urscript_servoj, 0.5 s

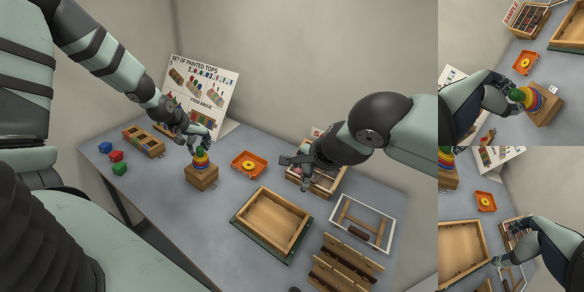R joints 119 38 77 119 64 9 -31, 484 -92 199, -1 0 -100, 92 39 -1, 64, tips 13 1 105, 20 77 105, 5 77 105, -8 34 55. L joints 150 20 0 125 -3 7 -35, 479 217 141, -1 0 -100, -94 34 1, 35, tips 12 -16 104, 18 -63 106, 3 -63 105, -10 -64 102. Torso joints 756. Base. Camera 81 -111 577, 65 42 -63, 54 -84 0
servoj([2.0730, 0.6577, 1.3363, 2.0730, 1.1132, 0.1658, -0.5403]) # right
rq_move(52) # right
set_thumb([0.013, 0.001, 0.105]) # right
set_index([0.020, 0.077, 0.105]) # right
set_middle([0.005, 0.077, 0.105]) # right
set_ring([-0.008, 0.034, 0.055]) # right
servoj([2.6148, 0.3508, 0.0054, 2.1753, -0.0446, 0.1309, -0.6034]) # left
rq_move(144) # left
set_thumb([0.012, -0.016, 0.104]) # left
set_index([0.018, -0.063, 0.106]) # left
set_middle([0.003, -0.063, 0.105]) # left
set_ring([-0.010, -0.064, 0.102]) # left
set_torso([0.756])
set_base([0.000, 0.000, 0.0000])

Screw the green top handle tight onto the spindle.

servoj([2.0712, 0.6587, 1.3354, 2.0741, 1.1118, 0.1686, -0.5405]) # right
servoj([2.5332, 0.0271, 0.3368, 2.1537, 0.6781, 0.0681, 0.7183]) # left
set_thumb([0.012, -0.015, 0.104]) # left
set_ring([-0.010, -0.063, 0.102]) # left
set_base([0.000, 0.000, 0.0002])
